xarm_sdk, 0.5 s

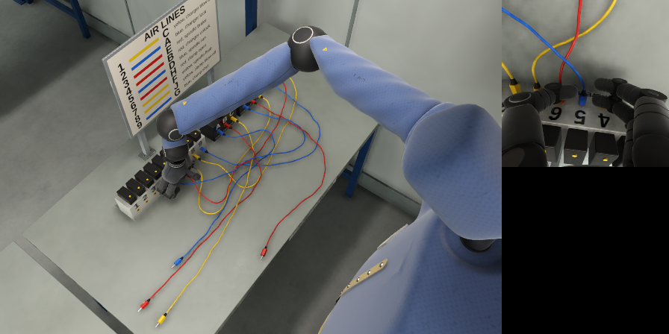R 855 -58 888, 18 -3 -98, -13 99 -5, 23, tips 0 -23 158, 15 22 160, -15 22 160. Base. Camera 125 410 2230, 36 -42 -83, -76 -65 0
arm.set_servo_cartesian([854.6, -57.9, 888.1, -176.9, 10.2, -172.0])
arm.set_gripper_position(129)
arm.move_thumb(0.0, -23.5, 158.1)
arm.move_index(15.2, 22.1, 160.1)
arm.move_middle(-15.2, 22.3, 160.1)
base.move(0.0, 0.0, 0.0)

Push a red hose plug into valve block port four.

arm.set_servo_cartesian([835.5, -57.8, 907.8, -176.9, 10.2, -171.8])
arm.set_gripper_position(130)
arm.move_thumb(0.0, -23.4, 158.1)
arm.move_index(15.2, 22.0, 160.1)
arm.move_middle(-15.2, 21.8, 160.4)
base.move(0.2, 0.0, 0.0)
